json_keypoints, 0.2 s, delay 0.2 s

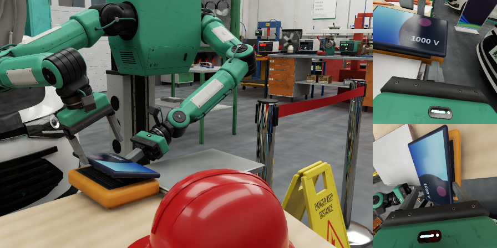R 469 -541 857, 3 38 -92, -8 -92 -38, 91. L 409 -436 775, -6 -90 -43, -100 7 0, 0. Camera 1227 -1021 1109, -69 69 -22, 71 70 0
{"right": {"points": [465.2, -587.1, 967.9, 473.4, -490.2, 878.4, 464.0, -592.1, 835.8]}, "left": {"points": [416.2, -327.6, 826.2, 399.3, -435.1, 774.6, 419.2, -436.4, 774.6]}}

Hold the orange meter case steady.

{"right": {"points": [463.8, -602.2, 964.2, 473.0, -498.7, 882.8, 464.3, -596.0, 832.4]}, "left": {"points": [415.6, -329.1, 826.2, 398.3, -436.6, 774.8, 418.7, -437.9, 774.9]}}
